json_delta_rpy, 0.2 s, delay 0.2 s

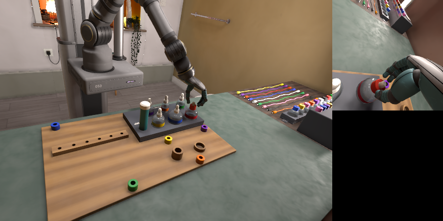R 493 230 842, 0 0 -100, 71 70 0, 29, tips 12 19 104, 18 60 105, 3 60 105. Base. Camera 919 -292 1177, -64 57 -51, 60 79 13

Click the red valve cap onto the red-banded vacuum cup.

{"arm": {"position": {"x": -0.5, "y": -0.2, "z": 1.5}, "grip": 0.15, "thumb": {"thumb_x": -0.1, "thumb_y": 8.8, "thumb_z": 0.0}, "index": {"index_x": 0.0, "index_y": -8.7, "index_z": 0.0}, "middle": {"middle_x": 0.0, "middle_y": -8.6, "middle_z": 0.0}}}
